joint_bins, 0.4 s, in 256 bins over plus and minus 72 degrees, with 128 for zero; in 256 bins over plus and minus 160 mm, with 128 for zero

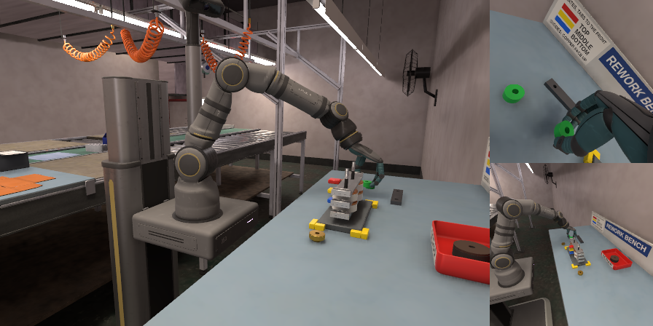R joints -14 16 19 101 -41 37 59, 506 216 41, 0 0 -100, 100 0 0, 20, tips 13 17 105, 18 50 105, 4 50 106. Torso joints 424. Base. Camera 582 -698 258, -45 87 -19, 89 46 0

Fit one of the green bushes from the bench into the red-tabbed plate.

146 109 126 129 158 134 89 17 128 128 128 128 128 128 128 128 128 128 128 128 128
